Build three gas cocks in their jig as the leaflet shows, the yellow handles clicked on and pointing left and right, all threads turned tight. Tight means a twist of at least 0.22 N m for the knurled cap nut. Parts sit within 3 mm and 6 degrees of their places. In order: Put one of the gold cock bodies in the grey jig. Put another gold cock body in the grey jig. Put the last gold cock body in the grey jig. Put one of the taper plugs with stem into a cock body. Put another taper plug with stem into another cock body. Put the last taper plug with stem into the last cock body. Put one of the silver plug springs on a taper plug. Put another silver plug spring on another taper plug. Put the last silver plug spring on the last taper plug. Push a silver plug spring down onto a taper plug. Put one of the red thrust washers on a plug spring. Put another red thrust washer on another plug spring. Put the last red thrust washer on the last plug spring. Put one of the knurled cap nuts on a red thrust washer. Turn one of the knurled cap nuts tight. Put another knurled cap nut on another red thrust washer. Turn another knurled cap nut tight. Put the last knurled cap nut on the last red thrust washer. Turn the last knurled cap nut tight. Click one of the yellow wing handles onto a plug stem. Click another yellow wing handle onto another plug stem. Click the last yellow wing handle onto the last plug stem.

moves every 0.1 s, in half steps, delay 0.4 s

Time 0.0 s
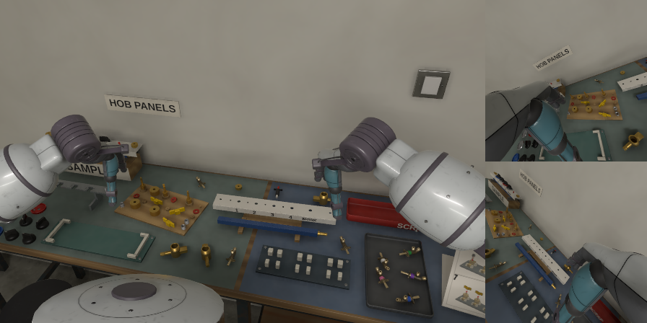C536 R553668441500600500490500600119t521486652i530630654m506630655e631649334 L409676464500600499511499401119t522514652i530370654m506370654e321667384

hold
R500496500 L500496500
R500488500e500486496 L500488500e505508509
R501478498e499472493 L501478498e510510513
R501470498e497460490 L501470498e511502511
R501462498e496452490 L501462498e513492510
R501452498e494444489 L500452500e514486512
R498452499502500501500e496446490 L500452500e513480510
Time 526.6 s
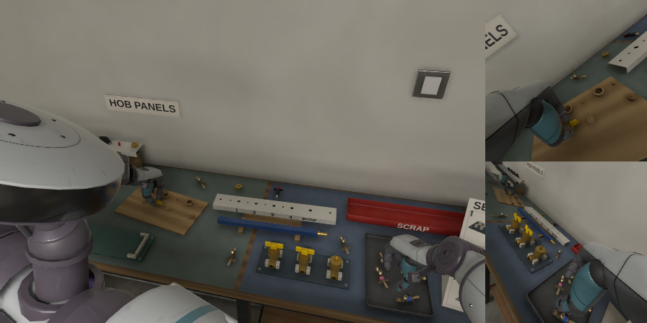C536 R597720416492599509482490598028t521524653i522591655m509554593e600622284 L417735515501600504462504407000t521457653i524429654m509446589e310638443

L500454500m500500496
L501424498
L504398495
L525394486500498500500m500499498
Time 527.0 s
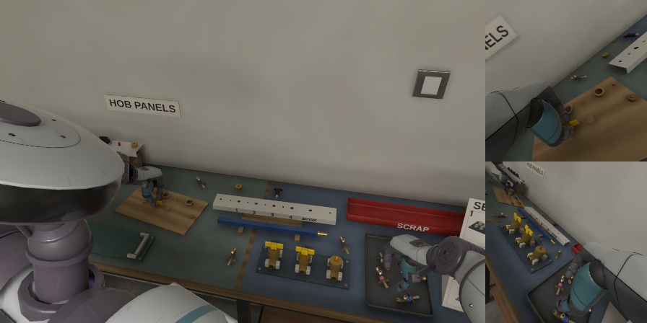C536 R597720416492599509482490598028t521524653i522591655m509554593e600622284 L417735515501600504462504407000t521457653i525429655m509446584e310638442

L561418467500496500500e518492520
L591454451500496500500e542518539
L612478444500496500500e562534554
L616492439498494499500e575542559
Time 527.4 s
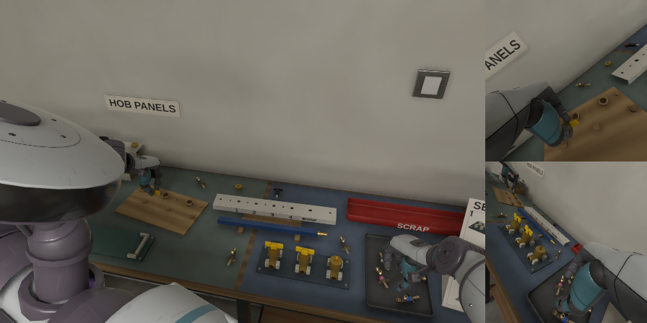C536 R597720417492599509482490598028t521524653i522591655m509554593e600622284 L417720515502600504463505407000t521457653i525429655m509446580e307633440

L612504438499494502500e585546561
L612498438500496500500
L612496438500496500500
L612502438500494500500t504483495
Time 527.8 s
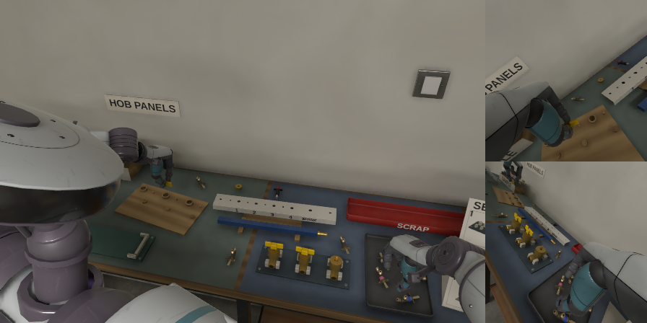C536 R597719417493599509482489598028t521525653i522591655m509554593e600622284 L434708506502600505465505406000t521457653i525429655m509445579e314635447

L614500439e618544550
L612500438500496500500e623538544
L611500440500494500500e627538537
L611498440500494500500e633538529
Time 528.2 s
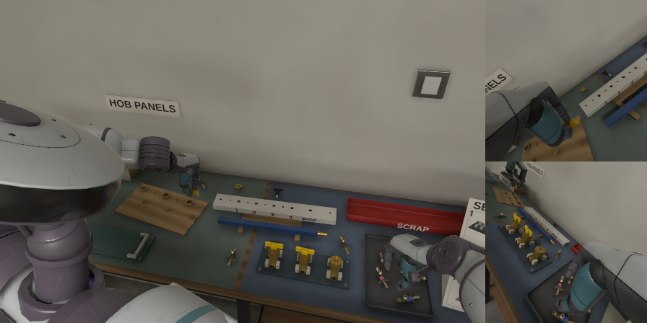C536 R597720416492599509482490598028t521524653i522591655m509554593e600622284 L457708493502600504469504405000t521457653i525429655m509445579e332645459

L610500437500496500500e636536521
L610500437500496500500e637532515
L612500438500496500500e638528507
L611500440500496500500e640524497
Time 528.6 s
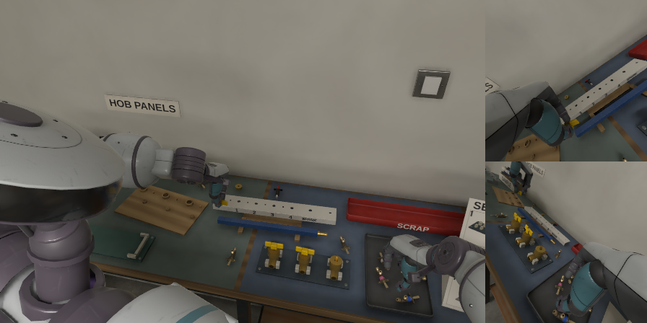C536 R597720417492599509482490598028t521524653i522591655m509554593e600622284 L480708481502600504473504404000t522457653i525428655m509445579e357654468

L611498440502496501500e638522490
L610500437502494501500e637520483
L610500437500494500500e634516475
L610498437500496500500e630510469
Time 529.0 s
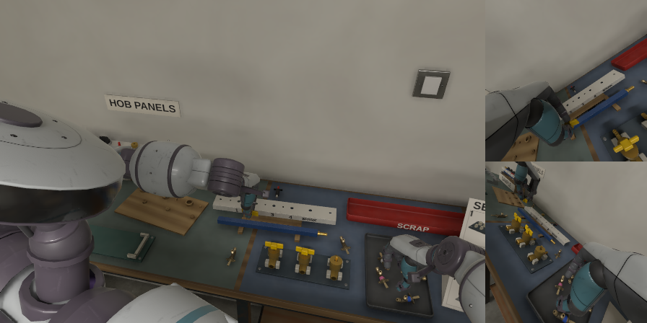C536 R597720416492599509482490598028t521524653i522591655m509554593e600622284 L504708468501600504476504403000t522457653i525428655m509445579e386661471

L609500439501496498500e625508463
L609502439501496498500e622508455
L611500440501494498500e622486455
L598504445e607466462
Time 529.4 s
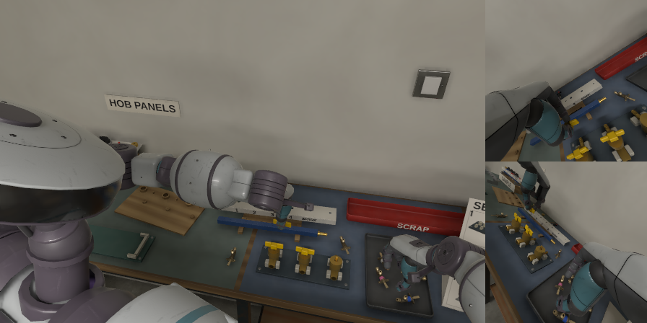C536 R597720416492599509482490598028t521524653i522591655m509554593e600622284 L527708456501600504480504402000t522457653i525428655m509445579e414665468

L573512459501498498500e578476469
L545518475501498498500
L520520489
L505512498
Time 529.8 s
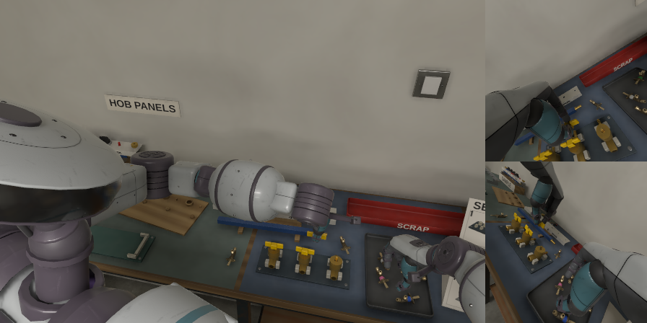C536 R597720417492599509482490598028t521524653i522591655m509554593e600622284 L550708443500600504483504401000t522457653i525428655m509445579e441665460

L500506500
L500504500
hold
hold
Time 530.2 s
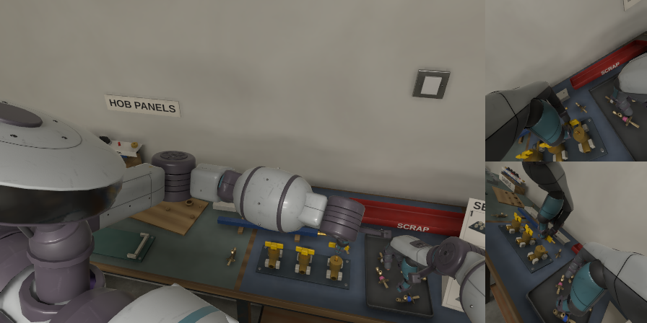C536 R597720416492599509482490598028t521524653i522591655m509554593e600622284 L562712437500600505485505401000t522457653i525428655m509445579e453663454

hold
hold
L498510499500498500500
L499522497500496500500
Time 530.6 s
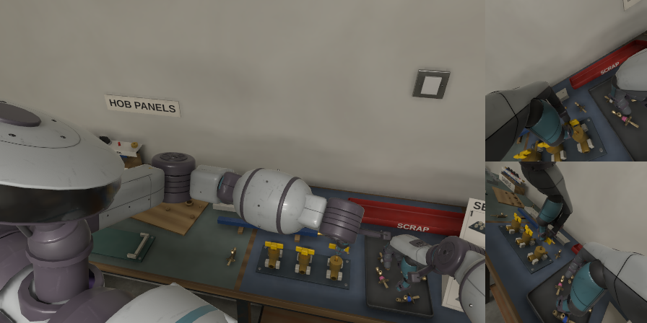C536 R597720416492599509482490598028t521524653i522591655m509554593e600622284 L562713437501600505485505401000t522457653i525428655m509445579e452663454

L499528497500496500500
L499522497500496500500
L498514499
L500506500
hold
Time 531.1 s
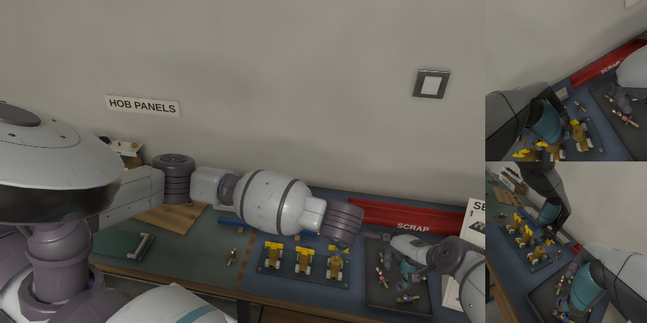C536 R597720416492599509482490598028t521524653i522591655m509554593e600622284 L561715437501600505486505401000t522457653i525428655m509445579e452665453

L500500500
hold
hold
hold
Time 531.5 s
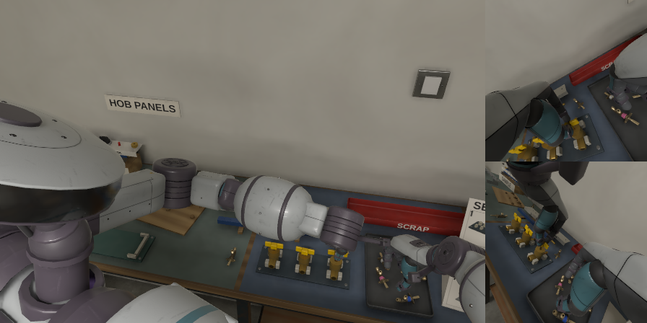C536 R597720416492599509482490598028t521524653i522591655m509554593e600622284 L561718437501600505488505401000t522457653i525428655m509445579e453667452

L500502500
L502504501
L502508501
L500510500
L500514500e499500502
L500514500
L500500500
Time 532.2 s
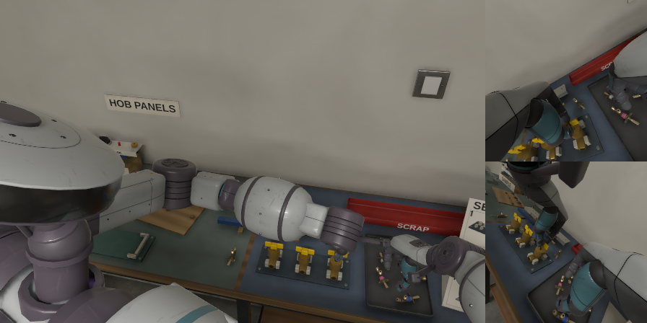C536 R597720416492599509482490598028t521524653i522591655m509554593e600622284 L561719437501600505488505401000t522457653i525428655m509445579e453667452

L497498501
hold
hold
hold
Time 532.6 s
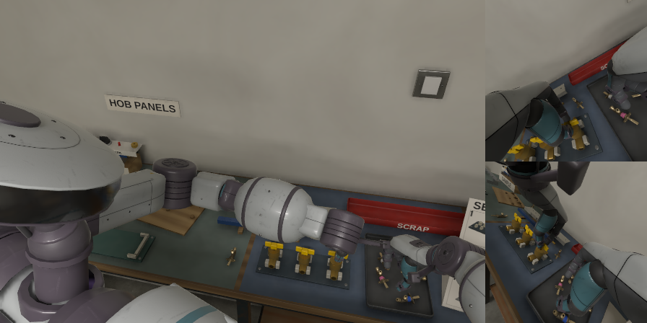C536 R597720416492599509482490598028t521524653i522591655m509554593e600622284 L562720436501600505488505401000t522457653i525428655m509445579e453667452

hold
hold
L500506500
L500510500
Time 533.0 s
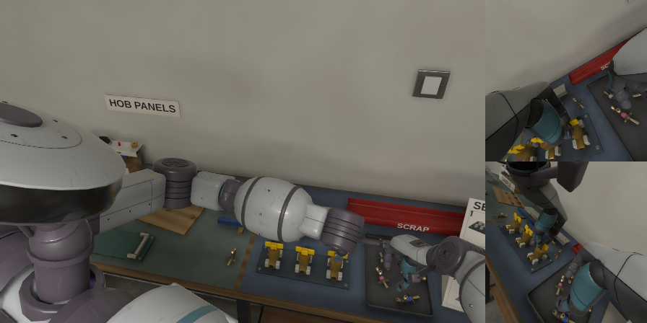C536 R597720416492599509482490598028t521524653i522591655m509554593e600622284 L561720437501600505488505401000t522457653i525428655m509445579e453667453

L500514500
L499518502
L499500502
hold
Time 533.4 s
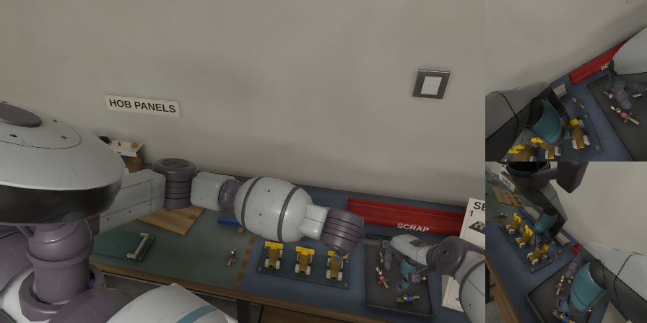C536 R597720416492599509482490598028t521524653i522591655m509554593e600622284 L561720436501600505488505401000t522457653i525428655m509445579e453667452

hold
Lt504482494
hold
hold
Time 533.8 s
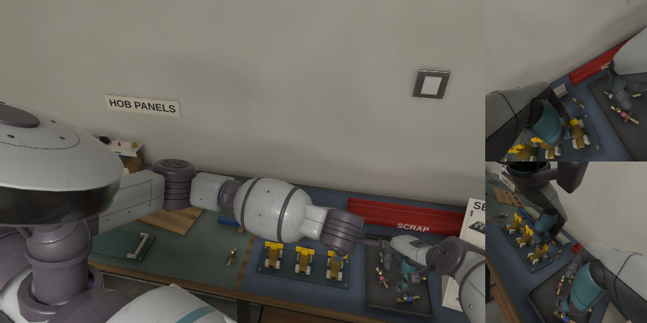C536 R597720416492599509482490598028t521524653i522591655m509554593e600622284 L561720436501600505488505401000t522457653i525429655m509445579e452667452

hold
L502504501
L500506500
L500506500
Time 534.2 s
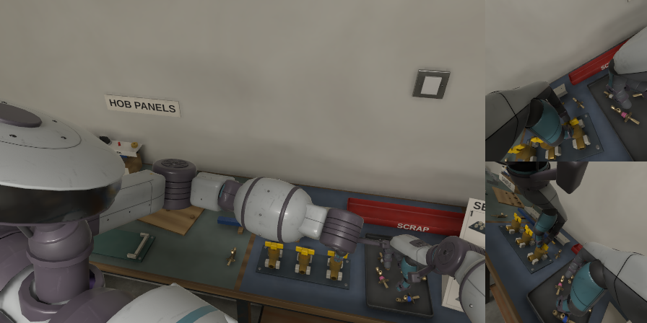C536 R597720416492599509482490598028t521524653i522591655m509554593e600622284 L561720437501600505488505401000t523457653i525429655m509445579e452668452

hold
hold
hold
L500504500
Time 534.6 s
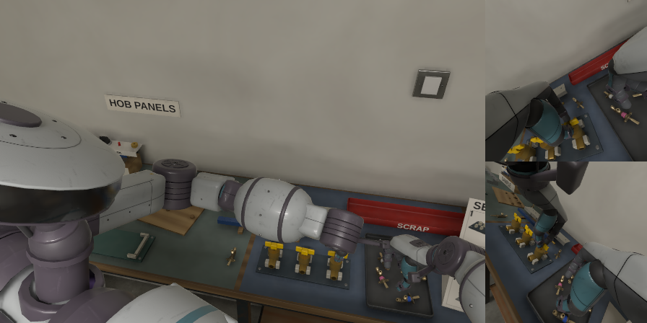C536 R597720416492599509482490598028t521524653i522591655m509554593e600622284 L561720437501600505488505401000t523457653i525429655m509445579e452668452

L501504498
L498502499
L497500501
hold
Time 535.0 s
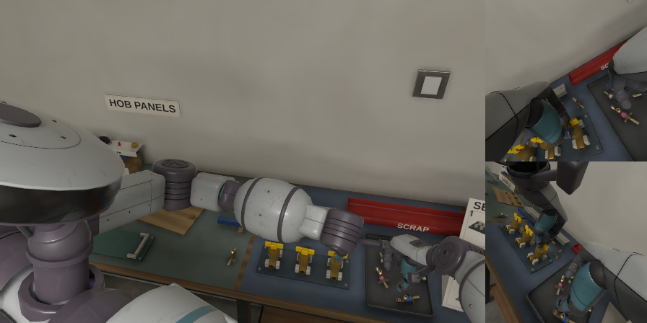C536 R597720416492599509482490598028t521524653i522591655m509554593e600622284 L561720437501600505488505401000t523457653i525429655m509445579e452668452

L501500503
hold
L502502501
L502504501
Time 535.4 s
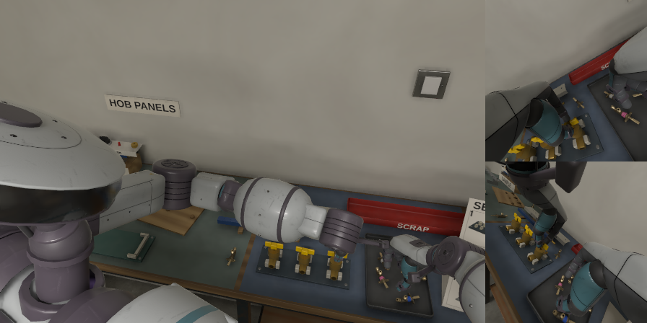C536 R597720416492599509482490598028t521524653i522591655m509554593e600622284 L561720437501600505488505401000t523457653i525429655m509445579e452668452

L500506500
L500508500
L500508500
L500508500
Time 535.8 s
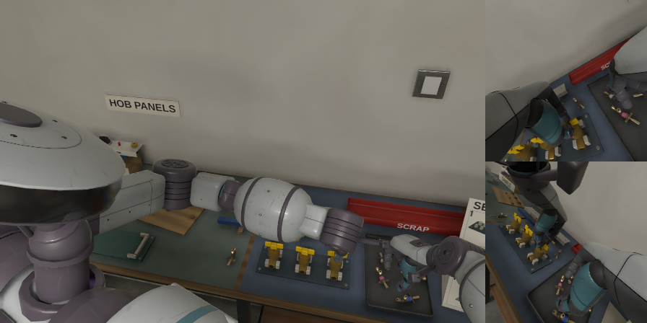C536 R597720416492599509482490598028t521524653i522591655m509554593e600622284 L561720437501600505488505401000t523457653i525428655m509445579e452668452

L500510500
L500510500
L500512500
L500514500
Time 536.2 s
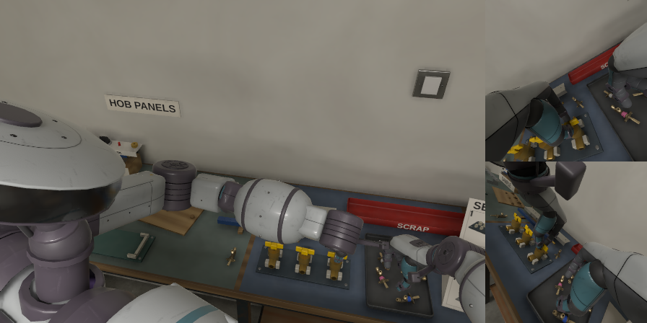C536 R597720416492599509482490598028t521524653i522591655m509554593e600622284 L561721437501600505488505401000t523457653i525428655m509445579e452668452

hold
L502514501
hold
L499512502
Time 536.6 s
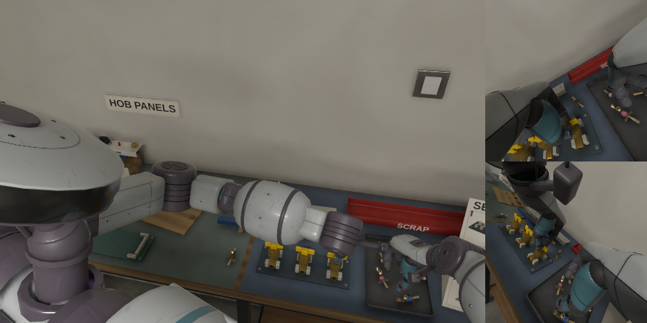C536 R597720416492599509482490598028t521524653i522591655m509554593e600622284 L561722437501600505488505401000t523457653i525428655m509445579e452669452

hold
hold
R502502501 L502502501500500500500
hold
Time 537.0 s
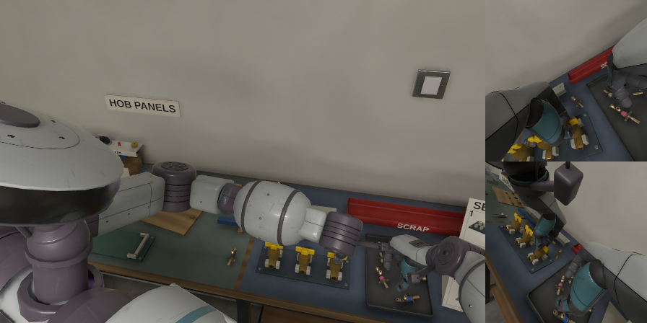C536 R597720416492599509482490598028t521524653i522591655m509554593e600622284 L561722437501600505488505401000t523456653i525428655m509445579e452669452

hold
hold
hold
L500506500
